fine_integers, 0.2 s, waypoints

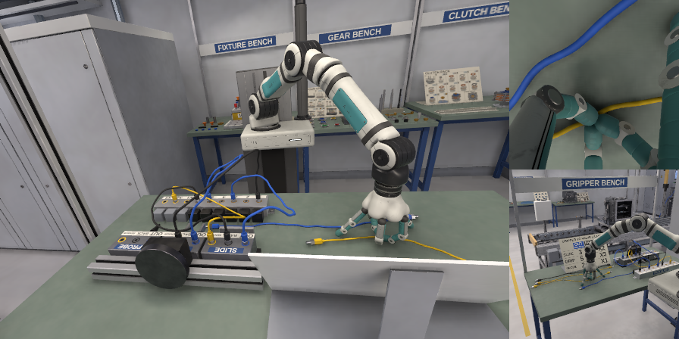R 621 334 3, -1 1 -100, 99 15 0, 0, tips 0 -8 134, 102 -32 139, 6 6 134, -6 6 134, -104 -33 137. Base. Camera 1152 87 473, -90 -14 -41, -10 99 -11
62058,33405,269,-20437,-23742,-28,27,0,-803,13417,10210,-3157,13877,555,577,13446,-555,627,13383,-10431,-3285,13693,0,0,0

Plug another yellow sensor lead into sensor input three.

61979,32916,431,-20465,-23819,-43,0,0,-353,12917,10610,-3455,13578,155,277,12996,-254,377,12933,-10816,-3533,13353,-2,1,-1
